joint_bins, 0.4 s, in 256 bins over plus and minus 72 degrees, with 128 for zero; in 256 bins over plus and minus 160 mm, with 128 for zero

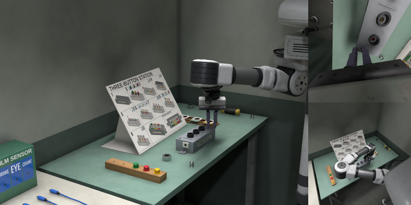R joints -62 100 98 137 88 77 167, 567 -31 67, 0 0 -100, 87 49 0, 15. Torso joints 629. Camera -208 1552 675, 54 -80 -28, -83 -56 -1

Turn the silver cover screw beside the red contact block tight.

129 130 129 128 128 127 46 36 128
